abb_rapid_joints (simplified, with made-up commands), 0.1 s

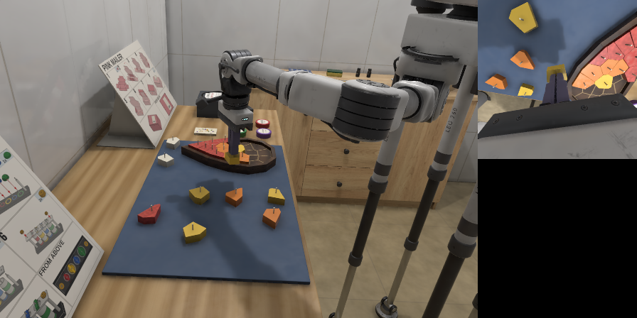R joints -33 99 88 116 81 88 94, 635 -191 110, -1 0 -100, 6 -100 0, 1. Torso joints 643. Base. Camera 967 584 531, -36 -80 -47, -92 39 5
MoveAbsJ [-32.6,98.7,87.8,115.7,80.9,88.3,93.7], v10, fine, tool0;
g_MoveTo 1.2;
Set_torso [642.8];
Set_base [0.0,0.0,0.0];

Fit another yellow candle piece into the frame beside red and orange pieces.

MoveAbsJ [-24.6,97.8,87.4,114.5,81.2,88.8,107.8], v400, fine, tool0;
g_MoveTo 0.0;
